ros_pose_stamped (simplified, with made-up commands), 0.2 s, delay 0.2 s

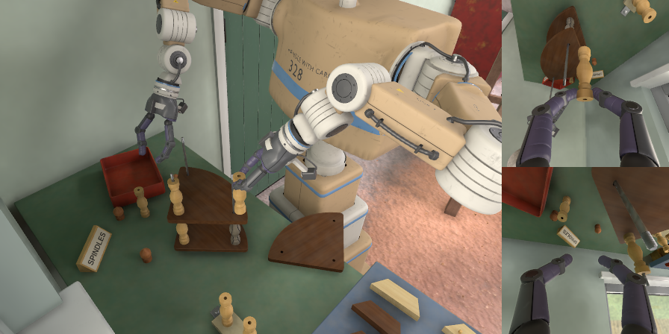R 503 -120 244, 49 21 -84, -37 93 2, 40, tips 0 -29 146, 0 28 146. L 403 133 302, 42 -48 -77, 75 66 0, 18, tips 0 17 145, 0 -18 146. Base. Camera 687 590 802, -42 -62 -66, -83 56 0
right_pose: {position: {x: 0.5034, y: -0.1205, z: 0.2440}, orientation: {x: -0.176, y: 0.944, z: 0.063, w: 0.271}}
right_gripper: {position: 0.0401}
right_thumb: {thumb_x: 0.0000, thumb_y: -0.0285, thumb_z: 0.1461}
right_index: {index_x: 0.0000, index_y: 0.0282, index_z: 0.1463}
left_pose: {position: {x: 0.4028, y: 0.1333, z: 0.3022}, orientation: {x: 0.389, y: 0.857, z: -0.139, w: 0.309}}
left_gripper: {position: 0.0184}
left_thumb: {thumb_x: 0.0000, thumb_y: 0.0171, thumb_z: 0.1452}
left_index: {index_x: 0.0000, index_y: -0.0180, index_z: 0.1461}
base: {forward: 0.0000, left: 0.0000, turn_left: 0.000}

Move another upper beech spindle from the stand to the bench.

right_pose: {position: {x: 0.4786, y: -0.0302, z: 0.2708}, orientation: {x: -0.245, y: 0.911, z: 0.090, w: 0.319}}
right_gripper: {position: 0.0403}
right_thumb: {thumb_x: 0.0000, thumb_y: -0.0291, thumb_z: 0.1460}
right_index: {index_x: 0.0000, index_y: 0.0287, index_z: 0.1464}
left_pose: {position: {x: 0.4126, y: 0.1737, z: 0.1978}, orientation: {x: 0.318, y: 0.885, z: -0.117, w: 0.319}}
left_gripper: {position: 0.0035}
left_thumb: {thumb_x: 0.0000, thumb_y: -0.0004, thumb_z: 0.1376}
left_index: {index_x: 0.0000, index_y: 0.0096, index_z: 0.1330}
